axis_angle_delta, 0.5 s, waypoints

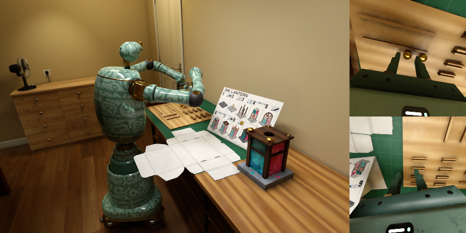R 496 -221 141, 0 -2 -100, -16 99 -2, 33. L 563 102 49, 0 0 -100, -9 -100 0, 39. Base. Camera -352 -1413 660, 45 81 -39, 86 -51 -6

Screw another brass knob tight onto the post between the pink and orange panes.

right position: 0.0 0.0 0.0
left position: 0.0 0.1 -2.4; rotation: 0.96 -0.28 -0.04 0.5
base: 0.0 0.0 0.0
